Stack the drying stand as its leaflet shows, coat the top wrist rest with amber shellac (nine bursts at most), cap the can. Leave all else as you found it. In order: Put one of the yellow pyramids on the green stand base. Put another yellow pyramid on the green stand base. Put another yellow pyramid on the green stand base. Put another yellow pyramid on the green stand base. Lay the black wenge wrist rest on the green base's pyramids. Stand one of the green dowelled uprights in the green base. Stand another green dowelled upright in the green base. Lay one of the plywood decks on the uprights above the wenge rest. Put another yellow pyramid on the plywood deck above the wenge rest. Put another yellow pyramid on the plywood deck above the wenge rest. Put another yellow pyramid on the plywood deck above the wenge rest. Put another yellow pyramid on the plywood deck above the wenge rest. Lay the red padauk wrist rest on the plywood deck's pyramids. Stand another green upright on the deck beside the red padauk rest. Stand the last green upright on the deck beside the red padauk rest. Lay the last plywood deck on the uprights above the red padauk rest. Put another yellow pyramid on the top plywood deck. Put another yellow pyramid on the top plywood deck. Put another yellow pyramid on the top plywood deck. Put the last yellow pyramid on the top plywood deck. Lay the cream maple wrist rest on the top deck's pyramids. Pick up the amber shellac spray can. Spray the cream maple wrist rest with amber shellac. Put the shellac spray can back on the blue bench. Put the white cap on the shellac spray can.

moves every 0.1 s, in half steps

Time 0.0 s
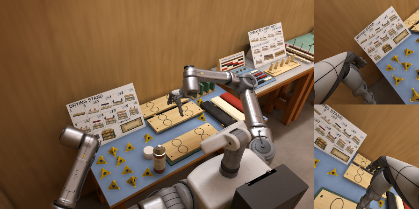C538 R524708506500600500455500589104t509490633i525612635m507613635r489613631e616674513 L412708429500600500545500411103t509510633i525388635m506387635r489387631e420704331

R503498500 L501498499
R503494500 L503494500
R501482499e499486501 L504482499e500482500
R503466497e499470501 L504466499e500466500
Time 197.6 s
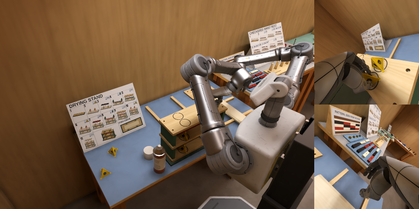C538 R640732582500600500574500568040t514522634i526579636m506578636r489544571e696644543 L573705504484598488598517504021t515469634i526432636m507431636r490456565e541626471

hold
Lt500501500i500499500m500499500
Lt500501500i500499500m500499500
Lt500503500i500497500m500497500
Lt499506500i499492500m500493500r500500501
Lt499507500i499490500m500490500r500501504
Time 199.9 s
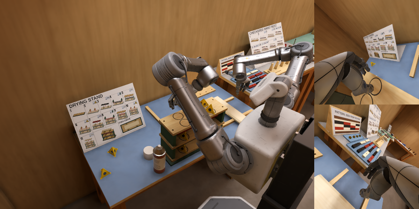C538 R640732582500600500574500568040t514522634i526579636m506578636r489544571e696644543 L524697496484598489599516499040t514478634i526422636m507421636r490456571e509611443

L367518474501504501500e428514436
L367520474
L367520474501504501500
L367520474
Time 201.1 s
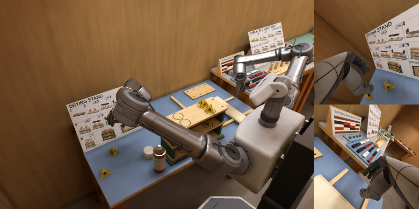C538 R640732582500600500574500568040t514522634i526579636m506578636r489544571e696644543 L445716482483598490598516492040t514478634i526422636m507421636r490456571e476629408

L434612487
L459620490
L479616496e484566538
L493594499e491554540
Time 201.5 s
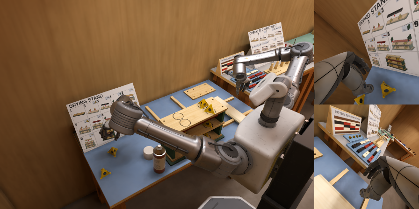C538 R640732582500600500574500568040t514522634i526579636m506578636r489544571e696644543 L434740480483598491598516492040t514478634i526422636m507421636r490456571e471643412

L499566499
L501536499
hold
hold
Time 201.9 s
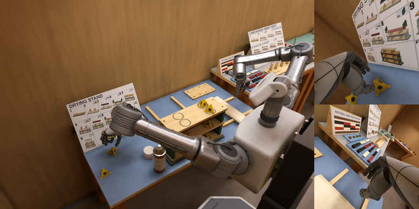C538 R640732582500600500574500568040t514522634i526579636m506578636r489544571e696644543 L434749480482598491598517492040t514478634i526422636m507421636r490456571e471648415

hold
L500514500
L501532499
L501552499
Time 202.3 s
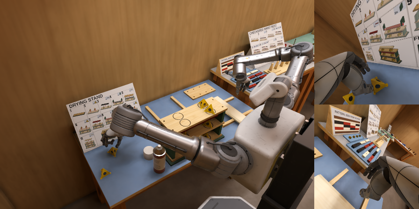C538 R640732582500600500574500568040t514522634i526579636m506578636r489544571e696644543 L434754480482598491598517492040t514478634i526422636m507421636r490456571e470650417

L501562499
L501556499
L500540497
L500520497
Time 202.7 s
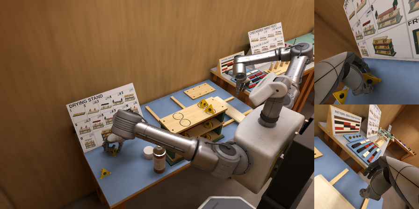C538 R640732582500600500574500568040t514522634i526579636m506578636r489544571e696644543 L434764481482598491598517492040t514478634i526422636m507421636r490456571e470657420

hold
hold
hold
Lt501495500i500505500m500504500
Lt501492500i500509500m500508500
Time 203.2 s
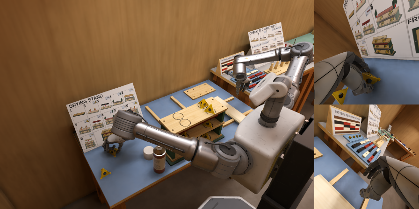C538 R640732582500600500574500568040t514522634i526579636m506578636r489544571e696644543 L434765481482598491598517492035t514475634i526424636m507423636r490456571e470658420

Lt502490500i500507500m500511500
Lt501495500i500507500m500506500
Lt501496500m500505500
Lt500497499i499504499m500502499
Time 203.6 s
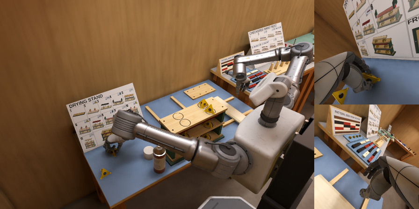C538 R640732582500600500574500568040t514522634i526579636m506578636r489544571e696644543 L434764481482598491598517492022t515470635i526431636m507431636r490456571e470658420

Lt500495498r500500497
hold
Lt500495499r500500497
Lt500496499r500499497
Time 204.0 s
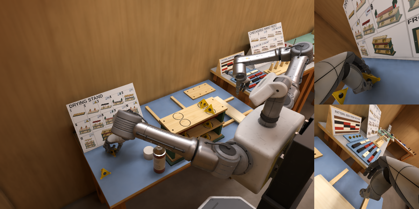C538 R640732582500600500574500568040t514522634i526579636m506578636r489544571e696644543 L434764481482598491598517492022t515470634i526431636m507431636r490456568e470658420

L500488497
L500470497
L500440497
L501410499
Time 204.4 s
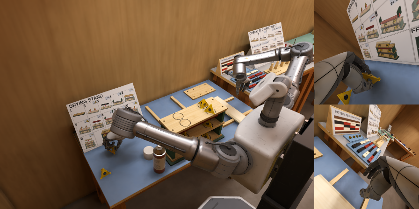C538 R640732582500600500574500568040t514522634i526579636m506578636r489544571e696644543 L434756480482598492598517492022t515470634i526431636m507431636r490455566e470654418

L501384499
L500366497
L506358497499502499500t500495499e519420459
L516356499499504499500t500495499r499500499
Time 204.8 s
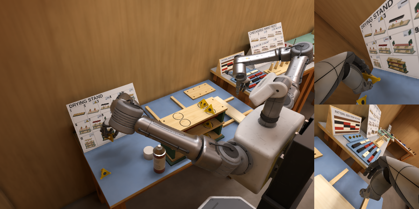C538 R640732582500600500574500568040t514522634i526579636m506578636r489544571e696644543 L435729480482598492598517491022t515470634i526431636m507431636r490455566e472639410

L537362503499510499500t500495499
L564374507499518499500t500495499m500502499
L592396511500526500500
L614422513499532501500
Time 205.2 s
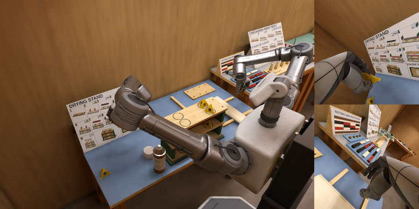C538 R640732582500600500574500568040t514522634i526579636m506578636r489544571e696644543 L450705482480598495596518477022t515469634i526431636m507431635r489455565e477625400

L630450515499536499500e527456493
L640474516499540499500t500496499
L644488518499540499500
L646492517499540499500
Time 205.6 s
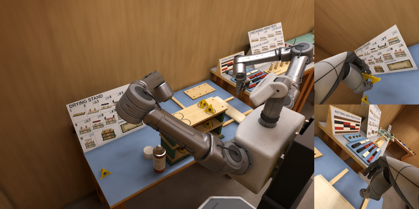C538 R640732582500600500574500568040t514522634i526579636m506578636r489544571e696644543 L478700486479598500586518452022t515470634i526431636m507431635r489455565e482617400

L646494517500542497500t500495499e525474534
L646496517500542497500t499495499m500501499e528474540
L646496517500542497500t499495499e532476550
L643500517499540499500t499496499e534480557
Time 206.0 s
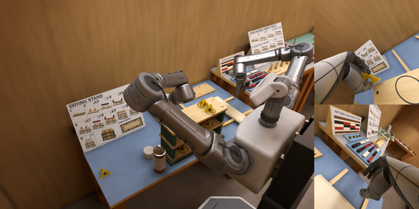C538 R640732582500600500574500568040t514522634i526579636m506578636r489544571e696644543 L508699490480598505568518429022t515469634i526431636m507431635r489455565e489611408

L630508515499536499500t499496499e532484561
L609518511500532497500t499496499e529494561
L575524508500522497500t499496499
L538528502500512497500t499496499
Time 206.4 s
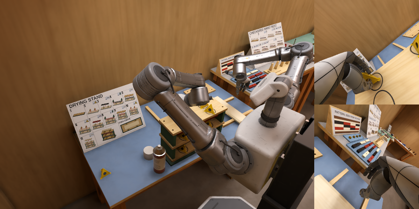C538 R640732582500600500574500568040t514522634i526579636m506578636r489544571e696644543 L527703493481598509553518417022t515470634i526431636m507431635r489455565e495608420

L513522499t499496499
L503512497t499496499m500501500
Lt499496499
Lt499496499
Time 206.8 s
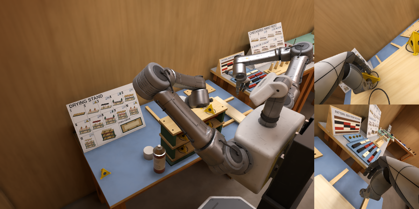C538 R640732582500600500574500568040t514522634i526579636m506578636r489544571e696644543 L528705493482598509553517417022t515470634i526431636m507431635r489455565e495610422

L500498497t499496499
Lt499498500i500501500
Lt500500501i500501500m500500499
Lt500501500i500499500m500499500
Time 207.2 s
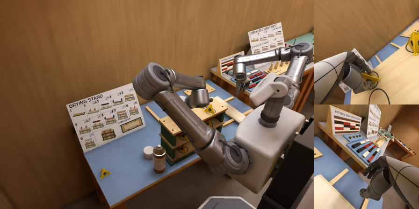C538 R640732582500600500574500568040t514522634i526579636m506578636r489544571e696644543 L528705493482598509553517417023t515470635i526431636m507431635r489455565e495610422

hold
Lt500501499i500498499m500498500
Lt500502500i500498500m500498500
Lt499505500i500495500m500494500
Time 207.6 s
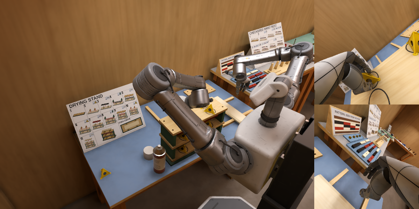C538 R640732582500600500574500568040t514522634i526579636m506578636r489544571e696644543 L528705493482598509553517417027t515472634i526428636m507428635r489455565e495610422

Lt499506500i500492500m500493500r500501503
Lr500501505
hold
Li500499500r501500503
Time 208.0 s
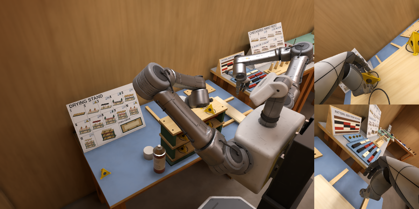C538 R640732582500600500574500568040t514522634i526579636m506578636r489544571e696644543 L528705493482598509553517417039t514477634i526421635m507422635r489457570e495610422

hold
L500488497r500500501
L500468497
L499450496
L494438494
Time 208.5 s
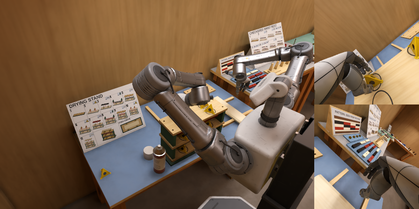C538 R640732582500600500574500568040t514522634i526579636m506578636r489544571e696644543 L528700493482598509553517417040t514477634i526421635m507422635r489457571e495607418

L473452484
L437486467500498500500e468510425
L404520448e450532412
L391538441500496500500e443546405
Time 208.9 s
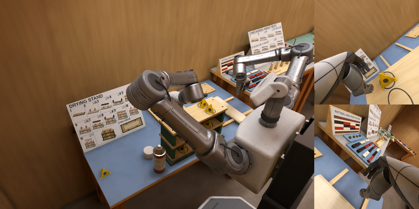C538 R641732582500600500574500568040t514522634i526579636m506578636r489544571e696644543 L516696487482598509553517417040t514477634i526421635m507422635r489457571e489609403

L387546440e445554402
L389552441500496500500e454558402
L389552441e464558404
L390552440500496500500e472558406
